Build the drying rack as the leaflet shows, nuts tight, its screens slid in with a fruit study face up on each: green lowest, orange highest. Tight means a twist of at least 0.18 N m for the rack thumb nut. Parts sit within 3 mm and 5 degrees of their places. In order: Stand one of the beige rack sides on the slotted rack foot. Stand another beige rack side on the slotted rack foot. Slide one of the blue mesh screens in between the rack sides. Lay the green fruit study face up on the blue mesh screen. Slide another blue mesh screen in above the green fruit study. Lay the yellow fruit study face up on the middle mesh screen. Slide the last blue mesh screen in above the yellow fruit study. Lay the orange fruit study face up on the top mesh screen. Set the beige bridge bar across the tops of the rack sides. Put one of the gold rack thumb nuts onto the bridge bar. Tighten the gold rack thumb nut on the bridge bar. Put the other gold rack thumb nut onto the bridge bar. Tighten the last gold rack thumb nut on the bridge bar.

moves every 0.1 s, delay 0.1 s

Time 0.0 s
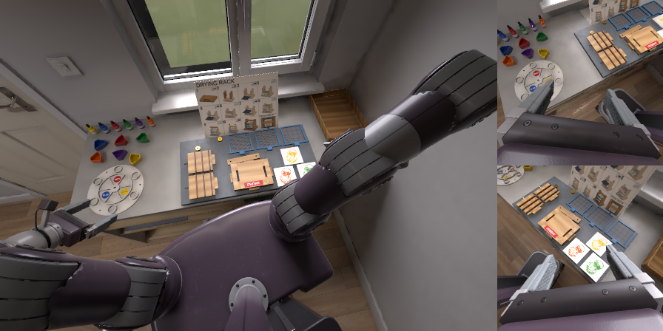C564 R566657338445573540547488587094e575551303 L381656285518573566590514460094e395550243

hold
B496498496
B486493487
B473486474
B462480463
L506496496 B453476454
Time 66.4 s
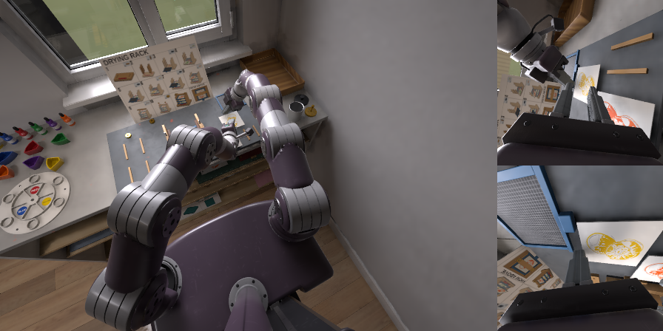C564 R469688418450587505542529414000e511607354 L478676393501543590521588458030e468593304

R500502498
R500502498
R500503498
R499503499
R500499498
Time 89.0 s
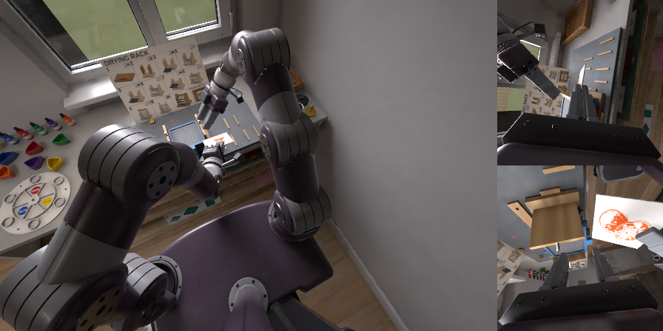C564 R456646366449578463550492414046e506560335 L470648344502545589521587455001e462556273

L449499477
L468499485
L488500494
hold
hold
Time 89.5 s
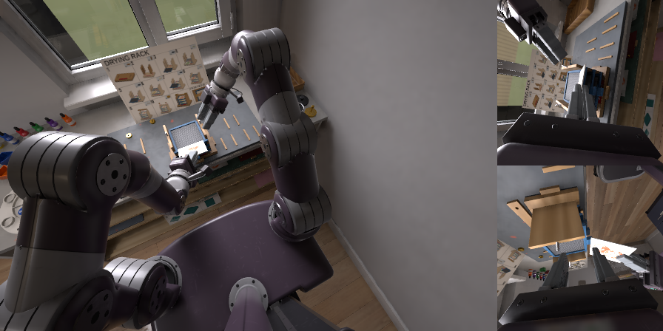C564 R456646366449578463550492414046e507560336 L450648335502545589521587456001e449554271

hold
hold
L492502511
L486504524500499500500
L484504530
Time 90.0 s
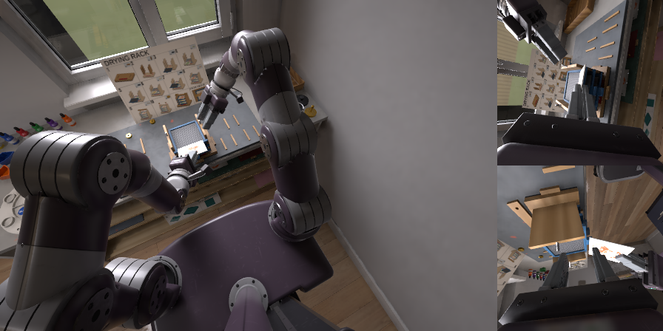C564 R456646366449578463550492414046e506560336 L449649337502545589521587456001e448555273

L485504530
L486503527
L487502525
L488502523
L489503521
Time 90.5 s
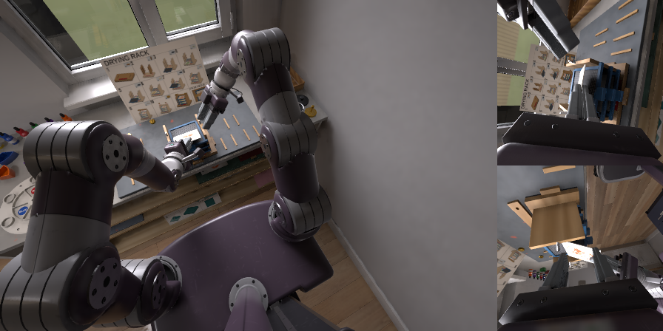C564 R456646366449578463550492414046e506560335 L441651352501545589521587456001e443559280

L491503518
L493503513
L496501506
hold
hold
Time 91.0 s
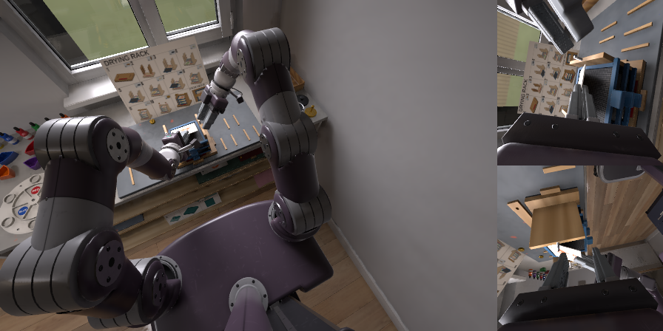C564 R456646366449578463550492414046e506560335 L436653361501545589521587455001e440563284

hold
hold
L501501500
L502502500
hold
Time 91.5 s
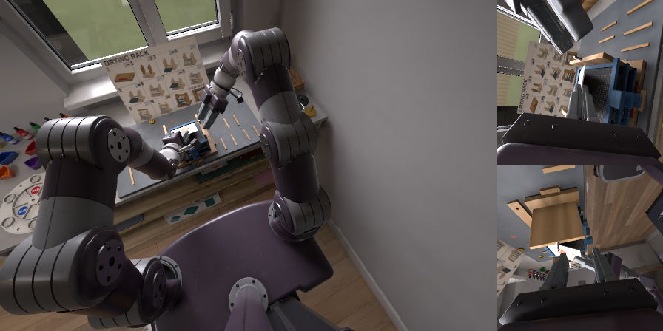C564 R456646366449578463550492414046e506560335 L437654361501545589521587456001e440563285

hold
hold
L500499499501500500519
hold
L500499499500500500500
hold
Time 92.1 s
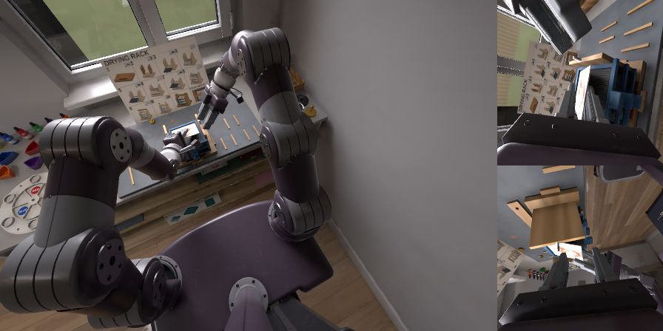C564 R456646366449578463550492414046e506560335 L437654361501545589521587456020e440564285

hold
L501503497
L502506495
L502508495
L502508494
L503505493
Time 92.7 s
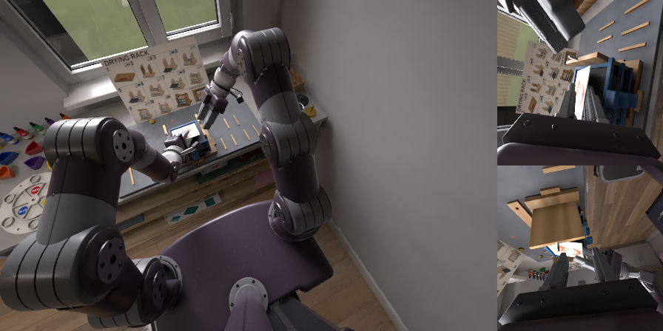C564 R456646366449578463550492414046e506560335 L437656360501545589521587456020e440565286

L504500491
L504497490
L504497490
L505497490
L505496488
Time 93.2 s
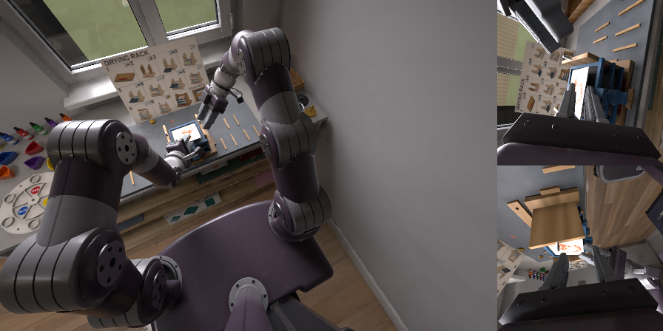C564 R456646366449578463550492414046e506560335 L439657356501545589521587456020e442565285

L508491481
L509487475
L495488474
L477491477
L468493479
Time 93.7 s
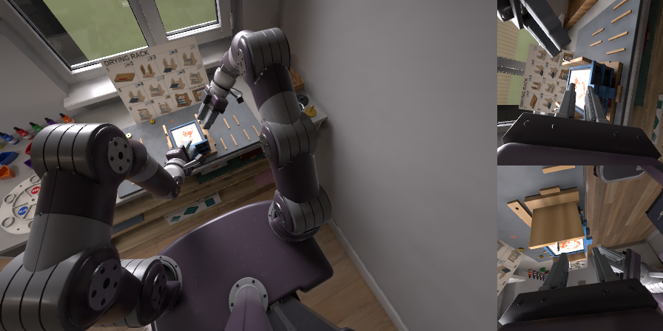C564 R456646366449578463550492414046e506560335 L441653346501545589521587456020e443560279

L469494481
L481496488
L493498495
hold
hold
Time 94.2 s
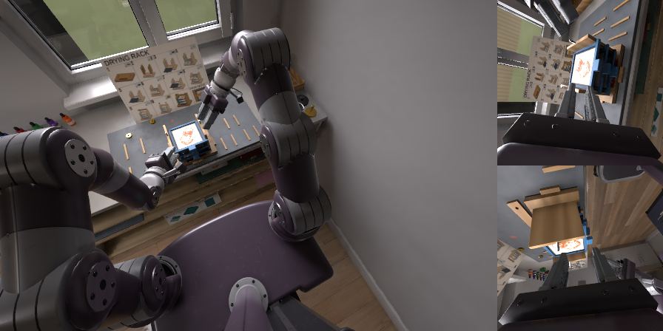C564 R456646366449578463550492414046e507560335 L430651338501545589521587456020e434557274

L490495485500513515507
L481491469499526530513
L477490462498531535500
L478492463497531536506
Re500501500 L479493466497532536500e487481474
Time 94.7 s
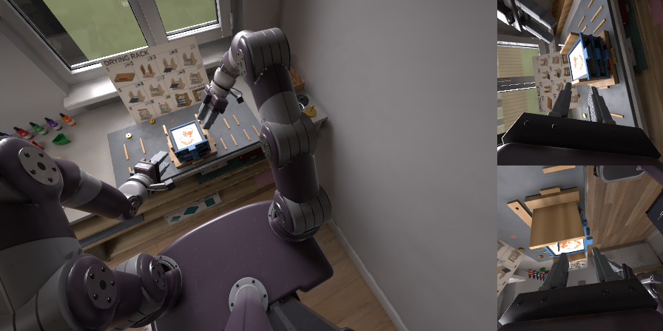C564 R456646366449578463550492414046e507560335 L424648328511549587478586454033e427552264

L481493468497532536507e492482478
Re499500501 L482494469497533535500e497483480
Re500501501 L482495470497533535500e500484483
Re500502500 L482496471497534534500e502485486
L483495472496535533500
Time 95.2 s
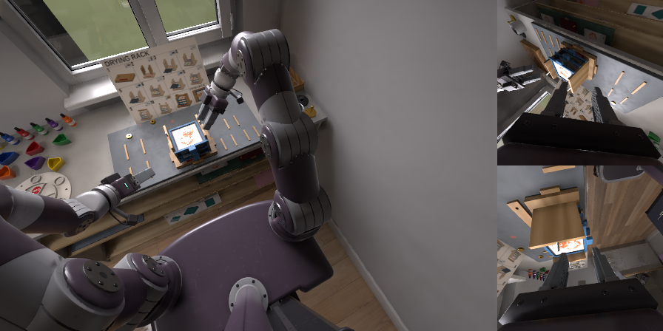C564 R456647366449578463550492414046e506561336 L414645310521565573412545485046e424544252

L483496472495536531500
L484496474495534528500
L490498484497522518500
L497499494498509507500
hold
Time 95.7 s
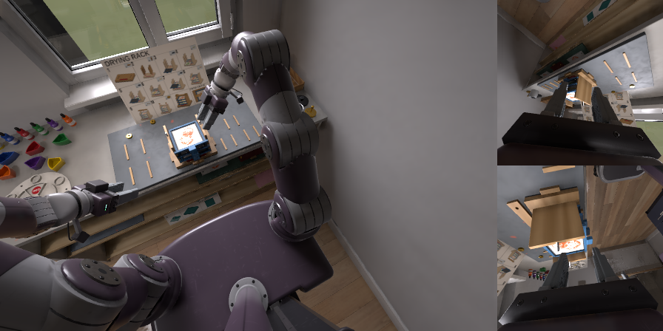C564 R456647366449578463550492414046e506561336 L406643297521581554407499538046e427539247

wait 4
L501499499
hold
hold
L501500499 B501500500
B508500500
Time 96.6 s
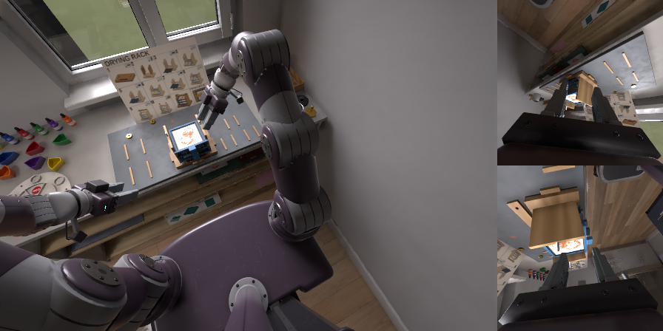C564 R456647366449578463550492414046e507561335 L407643297521582553408498540046e427538247

B521499500
B535499501
B546499501
B553499501
B555498501
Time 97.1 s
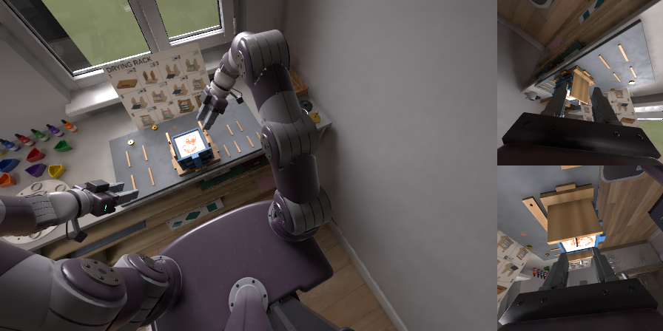C563 R456646367449578464550492414046e504561340 L406643298521582553408498539046e425539251

B552498501
L502498497 B543499501
B532500501
B517500500
hold
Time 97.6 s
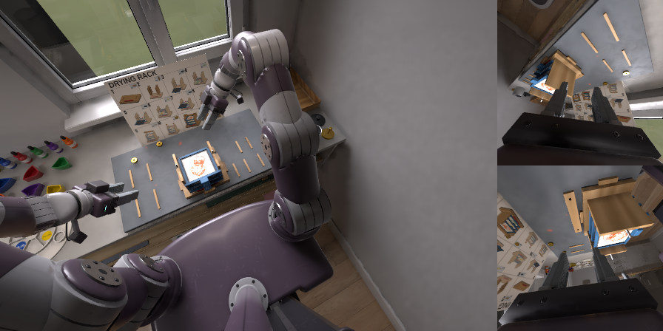C564 R457647365449578463550492414046e507561333 L407644296521582553408499540046e428538244

hold
hold
hold
hold
hold
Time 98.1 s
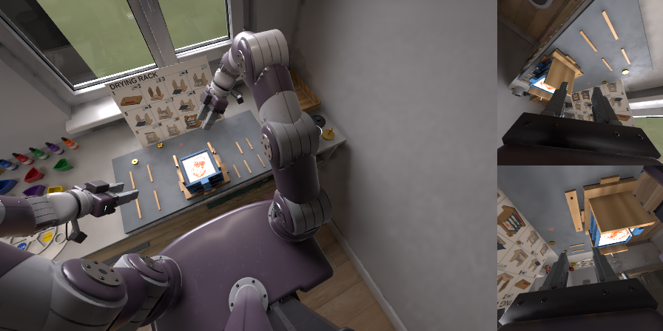C564 R456646366449578464550492414046e506561336 L407643297521582553408498540046e427538247

hold
R501502498500500500497e500506499 Le505504497
R502521499
R503542499
R503551500 L500499501
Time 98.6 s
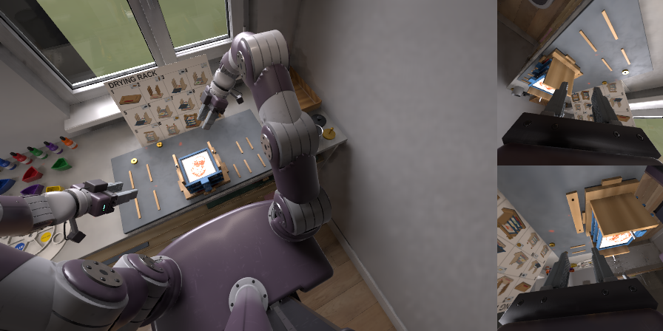C564 R456647366450578463550492414043e506563337 L407642297521582553408498539046e429538246

R503554500
R504553499
R504549498
R503531498
hold
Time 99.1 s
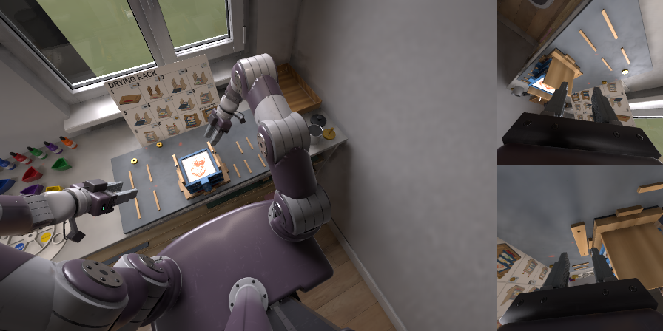C564 R458676366450578462550491414043e504580345 L407642297521582553408498540046e429538246

hold
hold
hold
hold
R501500501
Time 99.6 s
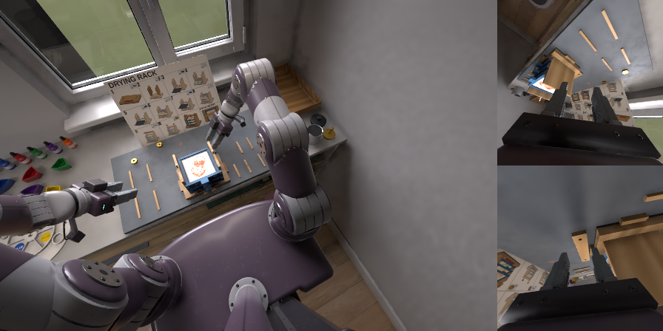C564 R458679366449578463550492414043e503582346 L407642297521582553408498540046e428538246

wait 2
R501499499
hold
R500501498
R495507494500501501500
R489514490
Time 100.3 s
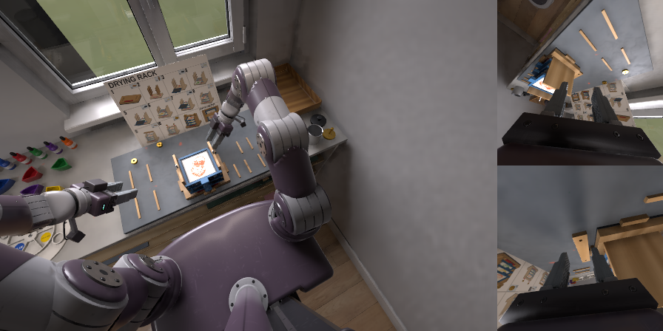C564 R458680366449578463550492414043e503582346 L407642297521582553408498540046e428538246

R487518488
R488517489
R491512491
R495506494
R498503497
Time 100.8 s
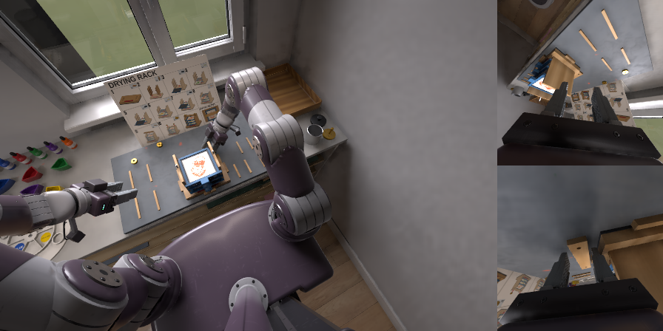C564 R452688361449578463549492413043e499587345 L407642297521582553408498540046e429538246

hold
hold
hold
hold
R501500499500500500494
hold
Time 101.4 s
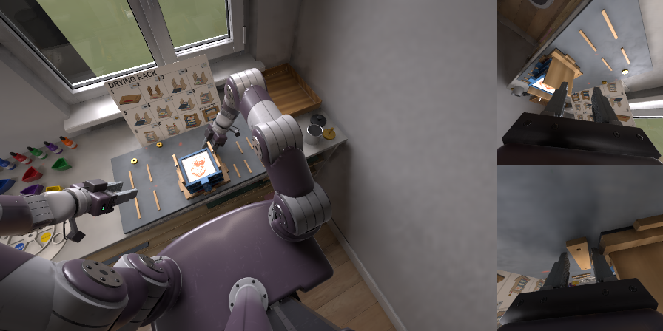C564 R452689360448578464549492413039e498588345 L407642297521582553408498540046e429538246

R501499499500500500494
hold
R500499499500500500494
hold
R500498500
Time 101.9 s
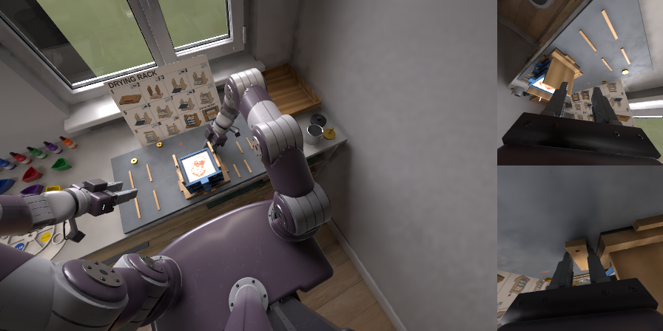C564 R452689360448577463549492413029e498588345 L407642297521582553408498540046e428538246

R500489501
R499476503500500501494
R499457505501501501500
R499442506501501501500
R499435506501501501500
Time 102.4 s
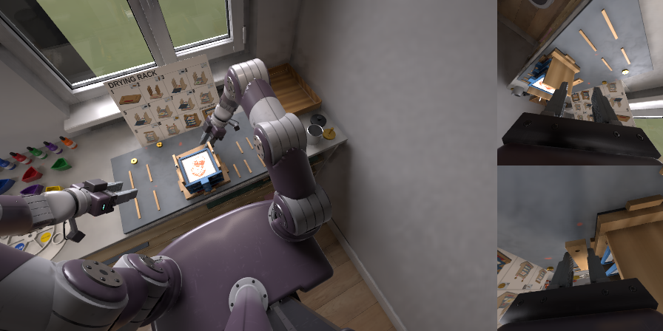C564 R451676362447578465548493413029e500581343 L407642297521582553408498540046e429538246

R499435504500501501500
R502436498501501501500
R506442488501501502500
R513459469501501502500
R520479450
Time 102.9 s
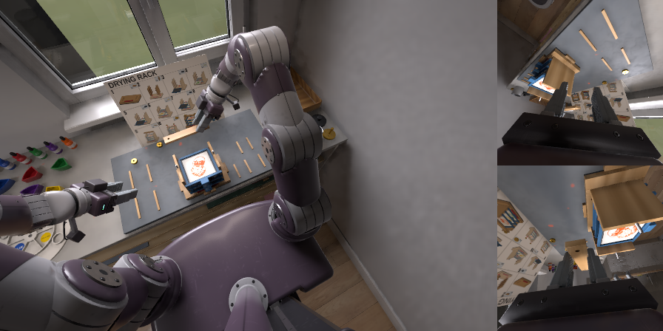C564 R452644360444577469545497411029e506558331 L407642297521582553408498540046e429538246

R523492441501501501500
R523498443
R515505463
R506511486
R501509498
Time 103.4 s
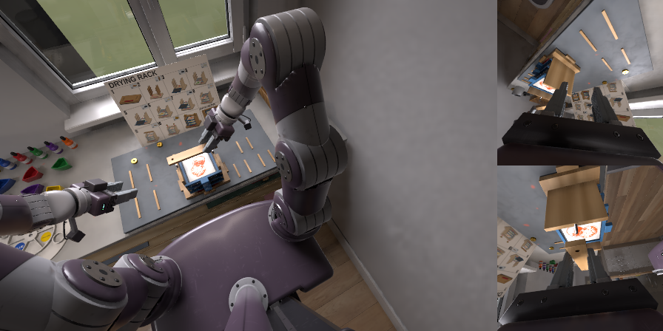C564 R462643337443577471544499410029e513544315 L406642298521582553408498540046e428538247

hold
hold
hold
R501499499
hold
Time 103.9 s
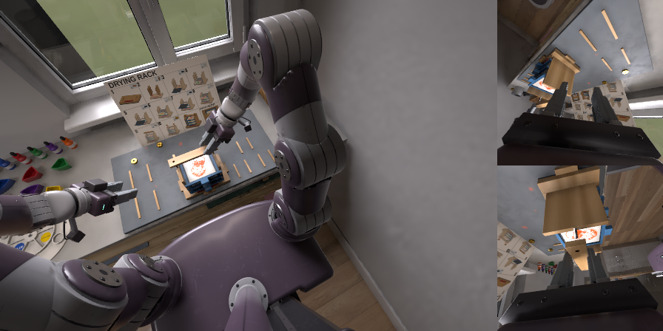C564 R462644337443577471545499411029e512545316 L407642297521582553408498540046e428538246

R501501500500501500490
R501503499501501500500
R501504498
R501504498501500499500
R501504498
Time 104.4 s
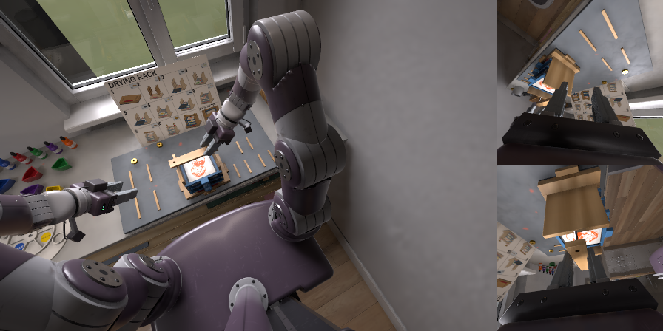C564 R462646337443577472544499410029e512545316 L407642297521582553408498540046e428538246

R500505499
R500505500
R501504500
R501503499
hold
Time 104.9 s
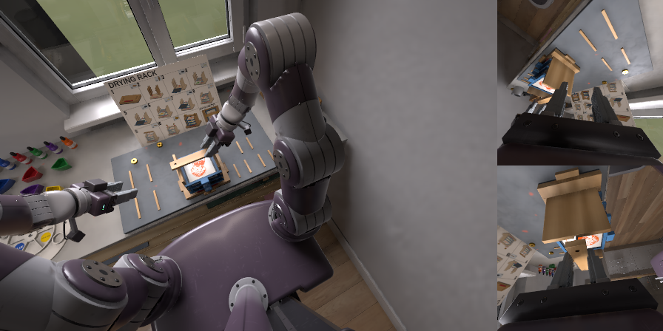C564 R462649336444578472544499410029e511547318 L407642297521582553408498540046e428538246

hold
R501499499
hold
R501500499
R501502499
R501504499
R501504499
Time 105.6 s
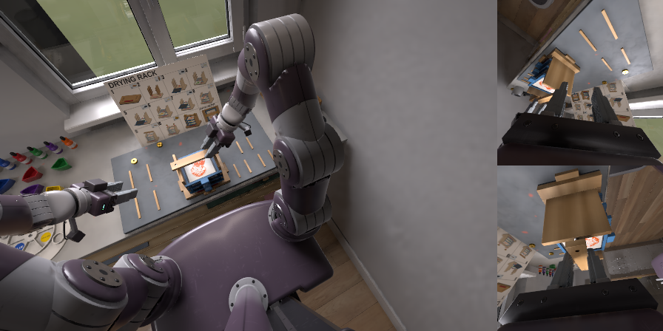C564 R462650336444578472544499410029e511547318 L407642297521582553408498540046e428538246

R501504499
R501504499
R501503498
R501503499
R501503499
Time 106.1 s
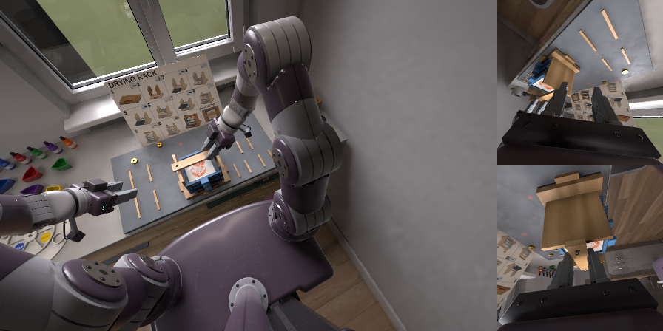C564 R462652336443578472544499410029e510548319 L407642297521582553408498540046e428538246

hold
R501500499501500499500
hold
hold
R501500499500500499519
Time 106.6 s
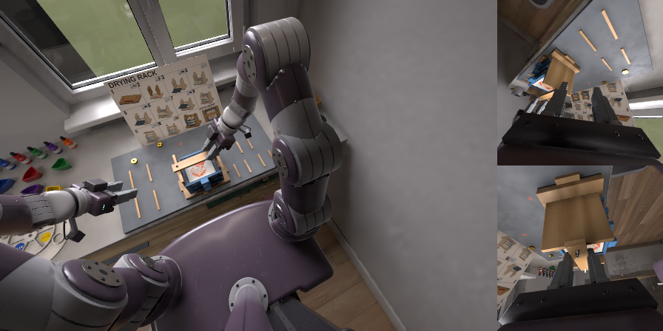C564 R462653336444578473544500410029e510549320 L407642297521582553408498540046e428538246

hold
hold
hold
R502494500 L498499504502490497500
R505487501 L493498513506473491500e499501501
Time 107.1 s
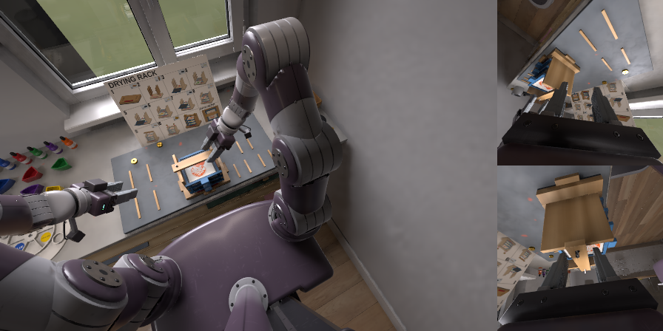C564 R462653336444578472544499410048e510549320 L407642297521582553408498540046e428538246

R508482502 L488497519509460486500e499502502
R508480503e505494495 L486497520509456484500e499502504
R519484504500506500500e515490487 L485497519508457483500e501501506
R542490506500518498500e527487481 L485497519507458482500e503502508
R558494508501527497500e533485476 L485498520508459482500e505503509
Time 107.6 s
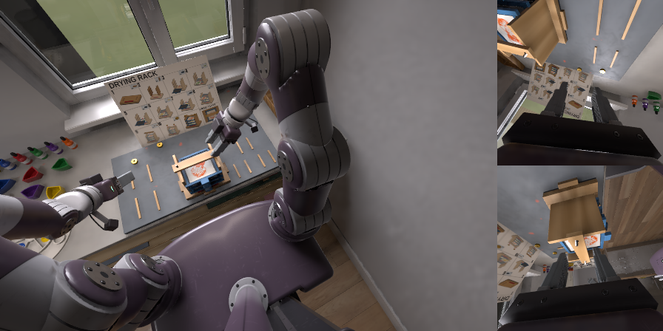C564 R467646338443578475540500409048e515544315 L400642307498571570405521476046e428539248

R564495508501530497500e532486474 L486497519509460484500e505504513
R564496509501531496500e528488474 L486498518509461484500e505504514
R564497509500532495500e523490474 L485498519510461483500
R549498506499525496500e515493480 L483500521506465483500
R524499502499513498500e506497491 L483503525498472482500
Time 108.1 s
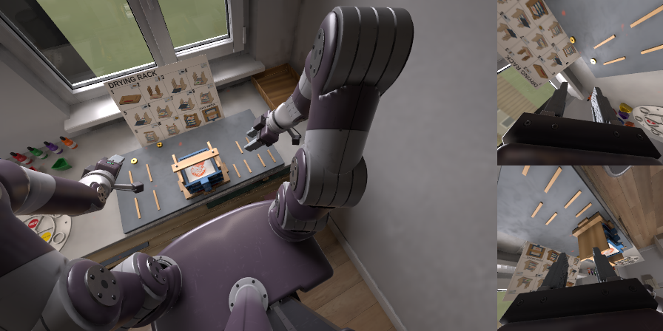C564 R499642343442581508487500401048e531537302 L391641318467565569455553428046e430541255

R506500501e501499498 L486504525494481484500
Re500500500 L491504518493492490500
L494505510493498495500
L496504507493499496500
Re500500499 L496503507493499496500e493500514
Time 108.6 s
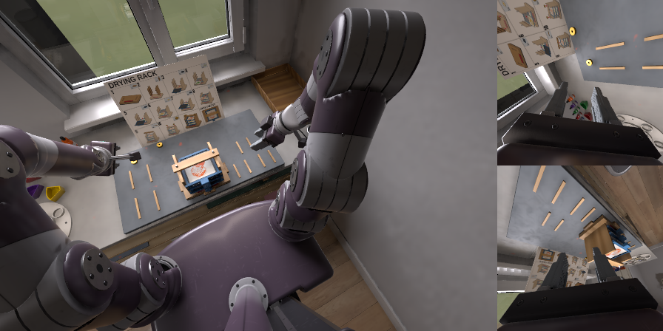C564 R505643344445582514476500403048e533536300 L384644328466579551492552415046e428542263

L497504508494500496500
L499505510495501495500
L497506509492500495500
L492512510484498494500
L490520512476497491500
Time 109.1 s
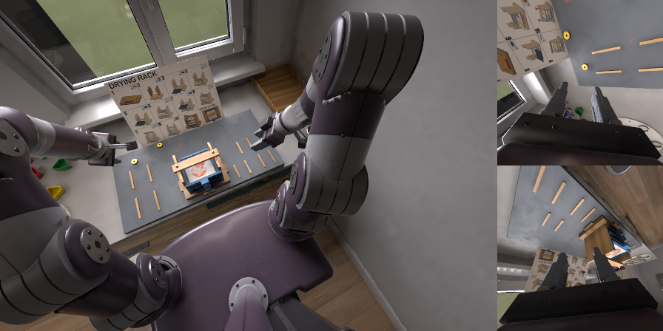C564 R505643344445582514476500403048e533537300 L382647333474588539496539408046e423544271

L492524511471497490500
L494526510472497490500
L492534515482498494500
L488542521494499499500
L486548525
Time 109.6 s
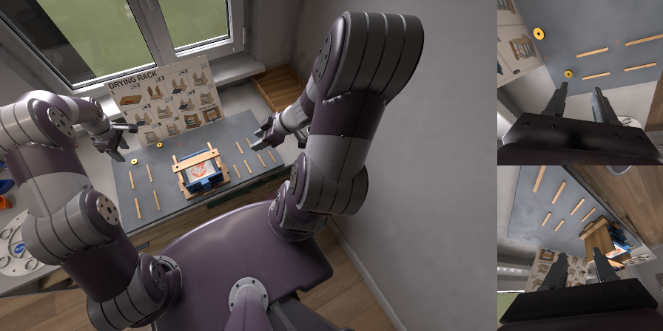C564 R505643344445582514476500403048e533537299 L377663340488599498505498400046e414563291

L486547525502500501500
L491530516
L497510506502500501500
hold
hold
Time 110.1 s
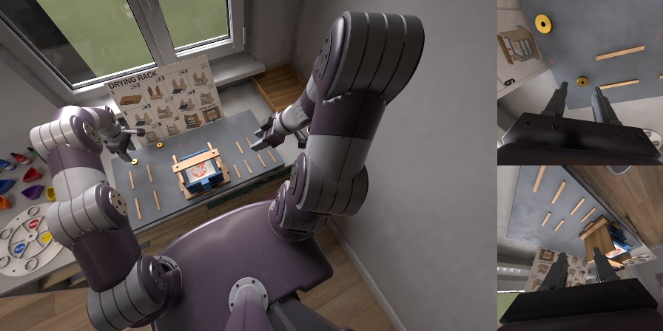C564 R506643344445582514476500403048e533537299 L372679349487599498505499400046e409583300

hold
hold
L499499500
L499498500
R500499499
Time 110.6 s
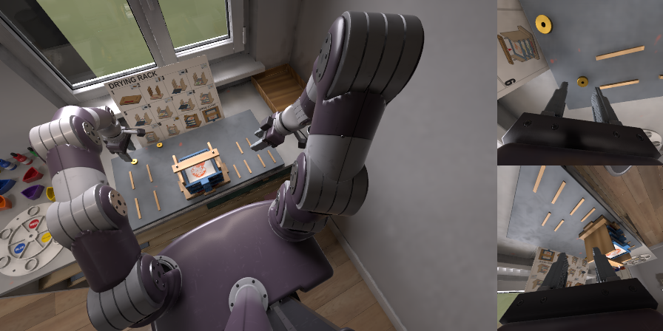C564 R506643344445582513476500403048e533537299 L372679349487599499505500400046e409583300

L500499500
hold
hold
L497511495
L495522493
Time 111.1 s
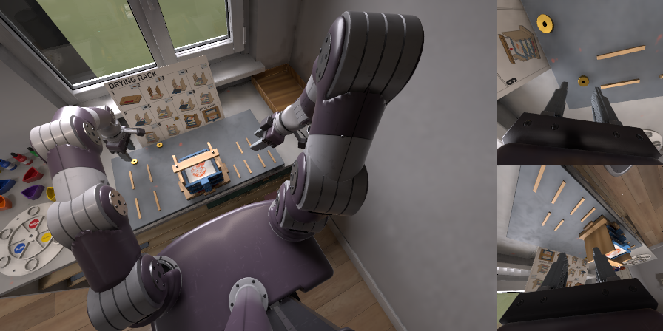C564 R505643344445582514476500403048e533537299 L371679349487599499505500400046e409583301

L494526494
L495524496
L497518498501500501500
L499511498
L500504499
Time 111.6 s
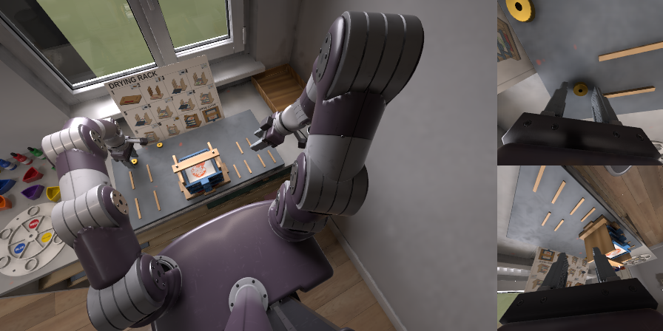C564 R505643344445582514476500403048e533537299 L369691347486599499505500400046e407591302

L500501499
hold
hold
L500501499500500500497
hold
hold
